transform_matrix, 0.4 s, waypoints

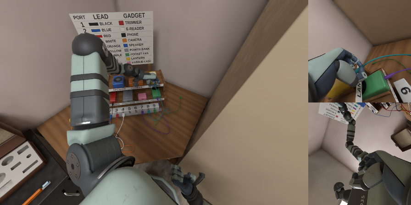R 230 8 1011, 13 1 99, -20 98 1, 14, tips 15 21 91, 14 58 92, 6 36 62, -9 34 55. L 524 385 1004, 21 -29 -93, -82 46 -33, 0, tips 14 -31 90, 16 -44 92, 5 -38 53, -9 -37 46. Base. Head 40 49. Camera 112 52 1463, 50 42 -76, 64 -77 0
right matrix: 0.973 -0.196 0.125 0.230 0.196 0.981 0.011 0.008 -0.125 0.014 0.992 1.011; gripper: 0.014; thumb: 0.015 0.021 0.091; index: 0.014 0.058 0.092; middle: 0.006 0.036 0.062; ring: -0.009 0.034 0.055
left matrix: -0.523 -0.825 0.215 0.524 -0.841 0.458 -0.289 0.385 0.140 -0.331 -0.933 1.004; gripper: 0.000; thumb: 0.014 -0.031 0.090; index: 0.016 -0.044 0.092; middle: 0.005 -0.038 0.053; ring: -0.009 -0.037 0.046
base: 0.000 0.000 0.000
head: 0.699 0.862

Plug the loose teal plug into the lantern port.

right matrix: 0.973 -0.196 0.125 0.230 0.196 0.981 0.010 0.008 -0.125 0.015 0.992 1.011; thumb: 0.015 0.020 0.091; index: 0.014 0.057 0.092; middle: 0.006 0.037 0.062; ring: -0.009 0.034 0.054
left matrix: -0.522 -0.827 0.208 0.526 -0.840 0.456 -0.295 0.388 0.149 -0.328 -0.933 1.004; thumb: 0.016 -0.039 0.087; index: 0.018 -0.035 0.087
head: 0.697 0.862
